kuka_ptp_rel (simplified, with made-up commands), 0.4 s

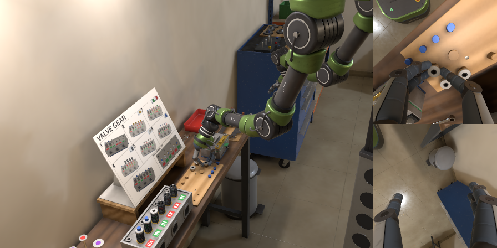R joints 20 21 71 -13 -113 -19, 559 -414 959, 27 -10 -96, 96 -1 27, 126, tips 0 -75 146, 12 74 147, -12 74 147. L joints -11 15 63 -39 -75 -91, 561 188 873, -2 -3 -100, 37 93 -3, 15, tips 0 17 145, 12 -15 146, -12 -16 147. Torso joints 813. Base. Camera -413 1164 1867, 64 -58 -50, -70 -71 -8

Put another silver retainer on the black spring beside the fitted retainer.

R: PTP_REL {A1 -0.01, A2 -0.03, A3 0.06, A4 0.00, A5 -0.02, A6 0.00}
L: PTP_REL {A1 6.71, A2 -6.04, A3 14.26, A4 1.76, A5 -2.32, A6 -10.60}
L: GRIP(0.7)
